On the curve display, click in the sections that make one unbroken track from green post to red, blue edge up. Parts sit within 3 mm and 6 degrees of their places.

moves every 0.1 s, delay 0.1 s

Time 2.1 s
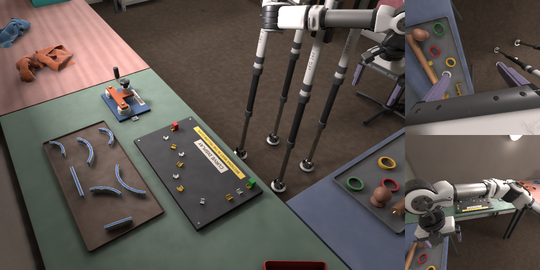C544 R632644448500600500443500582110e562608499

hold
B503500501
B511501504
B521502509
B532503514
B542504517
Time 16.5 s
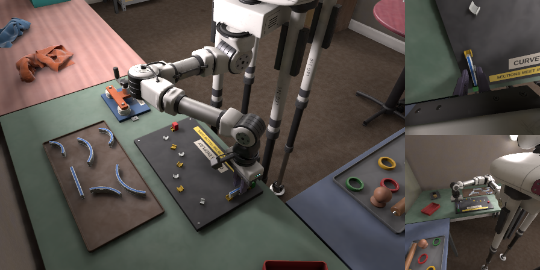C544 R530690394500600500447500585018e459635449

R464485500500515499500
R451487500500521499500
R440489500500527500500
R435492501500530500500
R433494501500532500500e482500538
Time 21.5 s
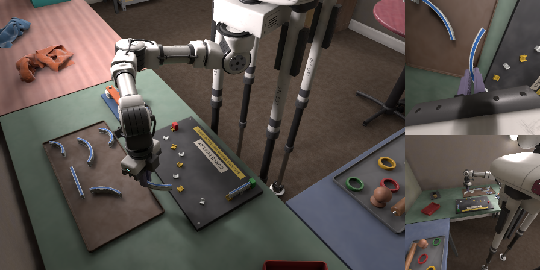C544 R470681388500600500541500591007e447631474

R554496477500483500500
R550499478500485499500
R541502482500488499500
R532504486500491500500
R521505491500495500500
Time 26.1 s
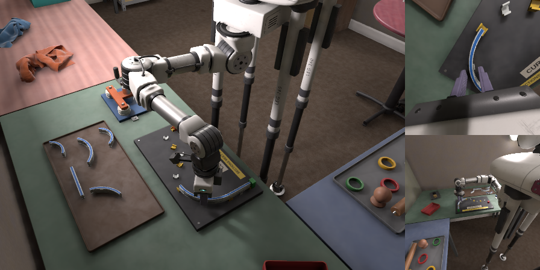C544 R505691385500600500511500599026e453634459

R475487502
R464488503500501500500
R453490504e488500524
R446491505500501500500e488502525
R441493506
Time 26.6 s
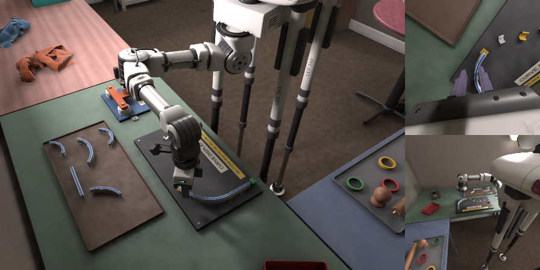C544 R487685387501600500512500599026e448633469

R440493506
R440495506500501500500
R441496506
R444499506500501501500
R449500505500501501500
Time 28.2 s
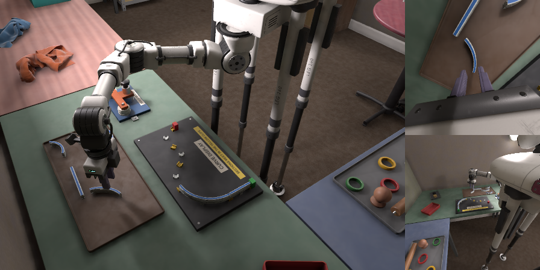C544 R437685393500600500514500599026e444634482

R490512506
R489518507
R491523505
R495525503
R499520501
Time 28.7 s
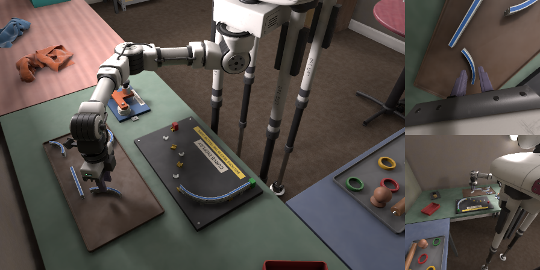C544 R432694395501600500515500599026e443639485

R500512500
R500505500
hold
hold
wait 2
R500500500501500500474
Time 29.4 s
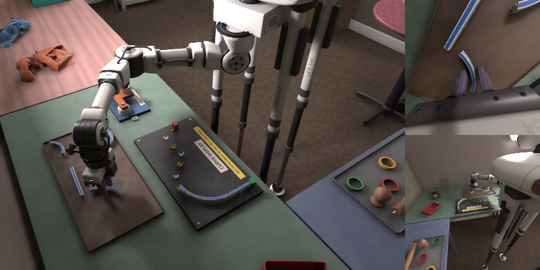C544 R432698395500600500515500599026e442641485

hold
hold
hold
hold
hold
hold
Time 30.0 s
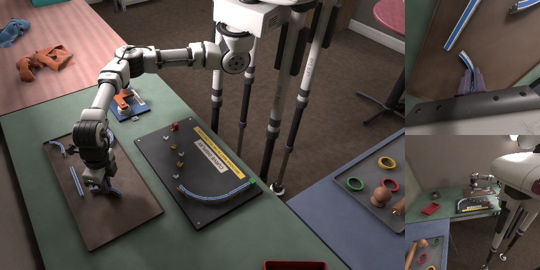C544 R432698395500600501515499599008e443641484

R500495500
R500489500500499501500
R501482501500493501500
R504476502500487500500
R511473504500479500500
R519473506500472500500
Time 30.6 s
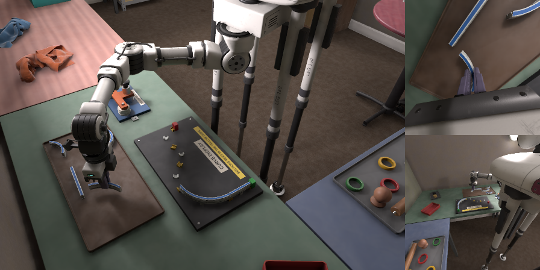C544 R433689396500600501502499600008e443636485

R524478509500468500500
R527482510500467499500
R529487511500467499500e498501510
R530491511500466500500
R530494512501466500500
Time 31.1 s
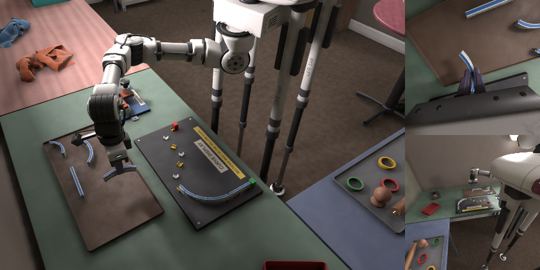C544 R447679401500600500445500583008e442633491

R531496511501467500500
R531497511500467500500
R531499512500466500500
R532502513501467500500
R532505512501469500500
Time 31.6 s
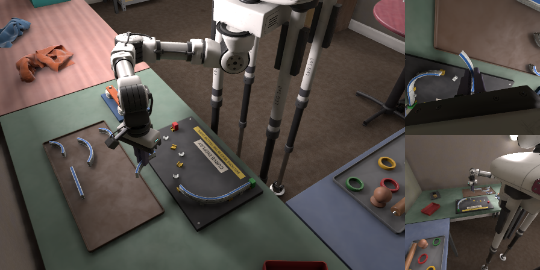C544 R464678407499600500406499535008e442634493

R528507510501474499500
R522508508500480499500
R513509505500486500500
R506508502500491500500
R503505501
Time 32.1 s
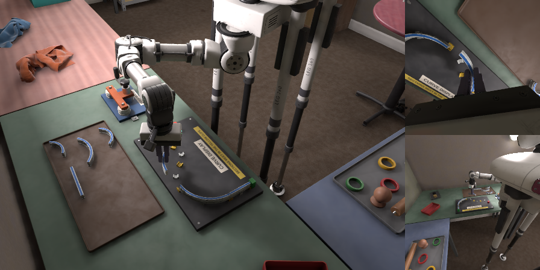C544 R476682411499600500400499496008e441637493

hold
hold
hold
hold
R503500498
R508502497
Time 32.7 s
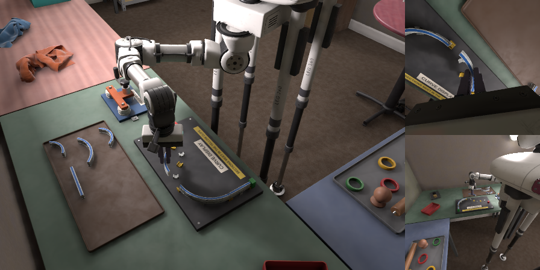C544 R476682411500600500400500495008e441638493

R515505494501500500500
R518507493
R515510494
R509512497
R504513499
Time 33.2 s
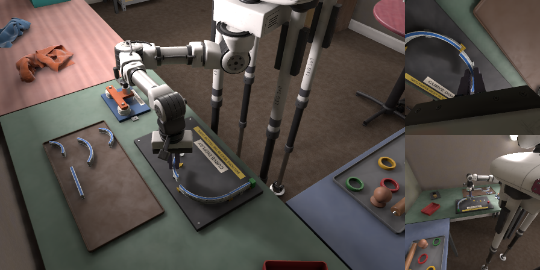C544 R484687408500600501400500495008e442639487

R501513500
R500512500
R500511500
R500510500
R500508500
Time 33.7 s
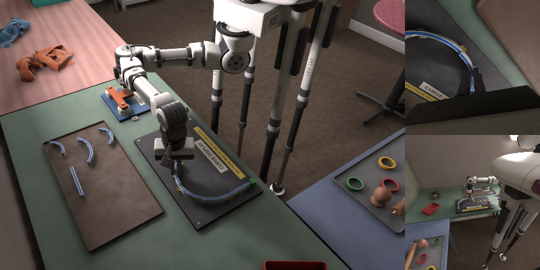C544 R484693408500600501400500495008e442642487

R500505500
hold
hold
R500501500
R500499500
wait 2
R500499500500500500518
R500500500
hold
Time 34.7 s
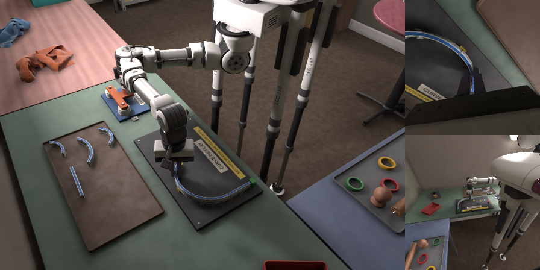C544 R484694408500600501400500495008e442642487

hold
hold
hold
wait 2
R500495500
R500491500500502500500
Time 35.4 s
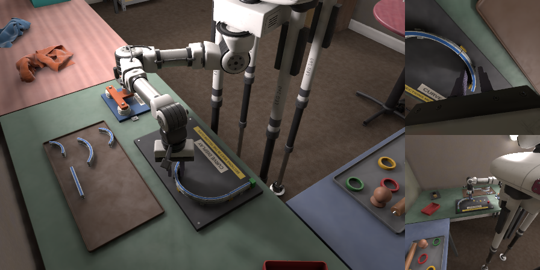C544 R484693408500600501400500495026e442642487

R499490500500509500500
R498490500500517500500
R496490499500524500500
R494490499500530500500e500497501
R493490499500533500500e500495502
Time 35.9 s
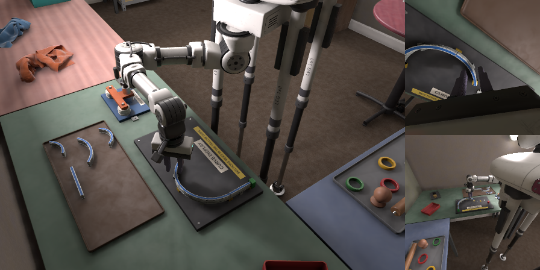C544 R482688408500600501404500529026e442639488

R492491499500534500500
R491491499500535500500
R491492499499535500500
R491493498499535500500
R490494498500535500500
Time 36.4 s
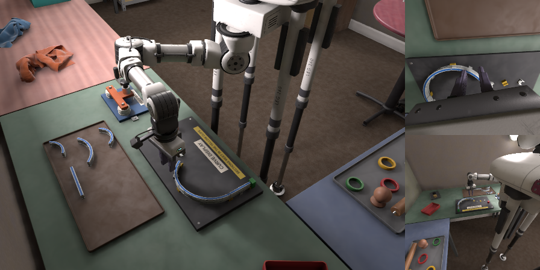C544 R478683407500600500441500581026e442634489

R490495499500535500500
R490495499500535500500
R490495499500535500500
R489495499500535500500
R489495498500534500500
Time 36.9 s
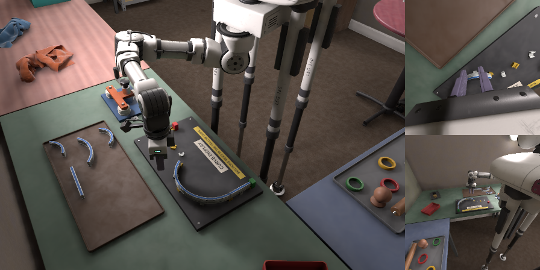C544 R472680407500600501502499600026e443630491

R489496498499534500500
R489497498499534500500
R488498498500533500500
R489501499500528500500
R492503499500522500500
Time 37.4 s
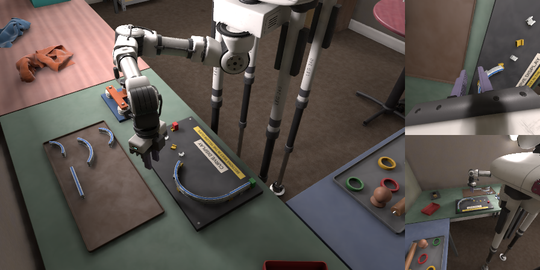C544 R466679406500600500558500581026e443626493

R495503499500515500500
R498503499500509500500
R499502500500504500500
hold
hold
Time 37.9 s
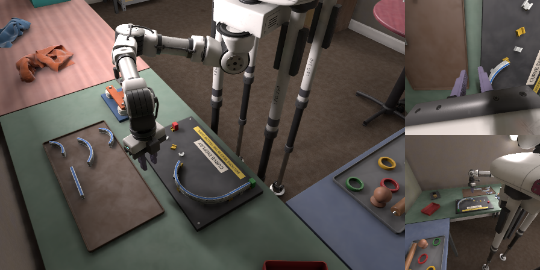C544 R464680406500600501570499571026e443626493

hold
B499498498
B499492494
B499484488
R499500501 B498475482
B497469476
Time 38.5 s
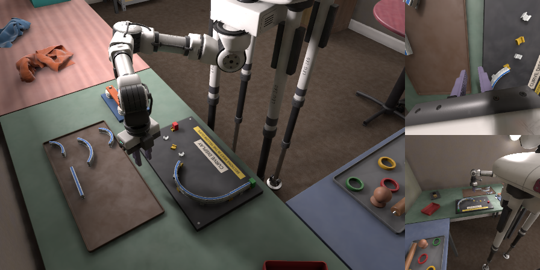C544 R456681413500600501572499569026e437626501

B496464473
B496463472
B497463472
B497466474
B497470477
